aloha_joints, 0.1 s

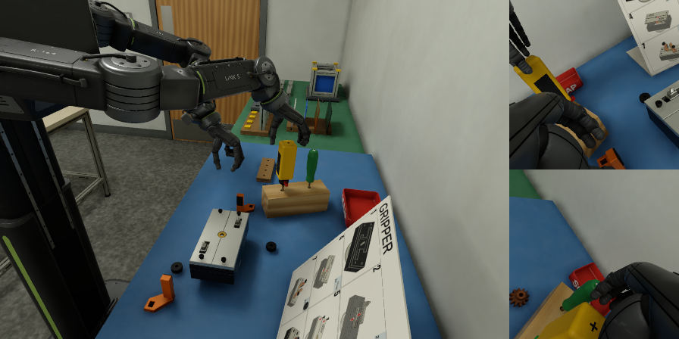R joints 79 -7 -87 52 54 -60 45, 624 139 230, -3 -1 -100, 93 36 -3, 66, tips 13 -1 105, 17 76 106, 4 79 105, -10 79 102, -23 79 90. L joints 63 47 -92 122 26 -64 93, 466 89 158, 0 -26 -97, -100 0 0, 28, tips 13 -19 105, 20 -59 105, 5 -59 106, -8 -34 56, -18 -33 50. Torso joints 877. Base. Camera 646 -591 570, -13 85 -51, 99 16 3
[1.097, 0.829, -1.597, 2.125, 0.451, -1.109, 1.625, 0.34, 0.013, -0.019, 0.105, 0.020, -0.059, 0.105, 0.005, -0.059, 0.106, -0.008, -0.034, 0.056, -0.018, -0.033, 0.050, 1.379, -0.127, -1.510, 0.909, 0.940, -1.049, 0.793, 0.82, 0.013, -0.001, 0.105, 0.017, 0.076, 0.106, 0.004, 0.079, 0.105, -0.010, 0.079, 0.102, -0.023, 0.079, 0.090, 0.877, 0.000, 0.000, 0.000]

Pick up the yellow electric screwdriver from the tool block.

[1.097, 0.829, -1.597, 2.126, 0.451, -1.109, 1.626, 0.35, 0.013, -0.019, 0.105, 0.020, -0.060, 0.105, 0.005, -0.060, 0.106, -0.008, -0.034, 0.055, -0.018, -0.033, 0.050, 1.341, -0.140, -1.524, 0.873, 0.914, -1.011, 0.793, 0.75, 0.012, 0.003, 0.104, 0.018, 0.077, 0.105, 0.004, 0.076, 0.105, -0.010, 0.075, 0.102, -0.023, 0.078, 0.090, 0.877, 0.000, 0.000, 0.000]
